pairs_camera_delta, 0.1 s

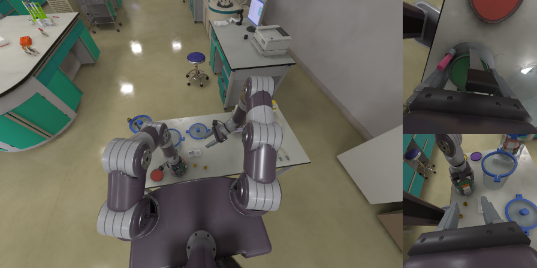R 31 44 831, -73 51 45, -25 -82 51, 52. L -169 226 956, 0 53 85, -46 -76 47, 89. Base. Camera 965, 0 -53 -85

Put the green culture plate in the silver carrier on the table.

R: position x=+0 y=+0 z=+0 | L: position x=+0 y=+8 z=+13 rotation rx=+0.3 ry=+0.0 rz=+0.0 grip=-2 | base forward=+0 left=+0 turn_left=+0.0
